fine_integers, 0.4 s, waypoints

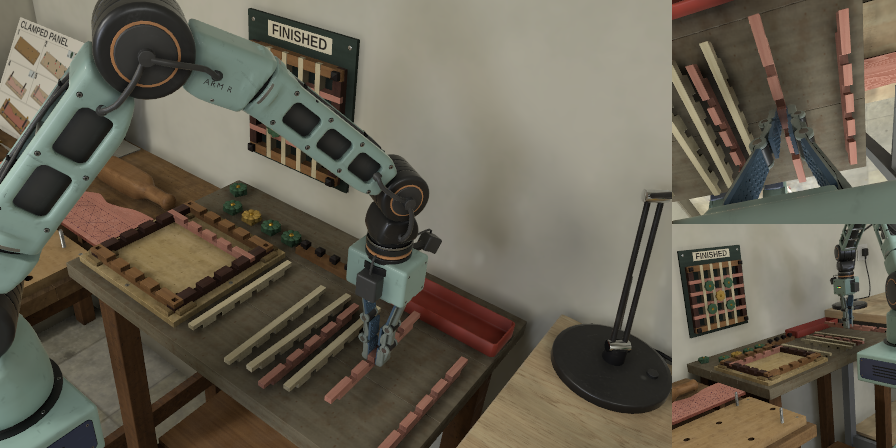R 454 -280 51, 0 0 -100, 2 -100 0, 11. Base. Camera -151 -636 725, 67 50 -55, 62 -78 5
45428,-27999,5143,31384,243,31,1088,0,0,0

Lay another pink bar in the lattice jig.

45660,-21128,7551,31163,4042,-50,613,17,22,0
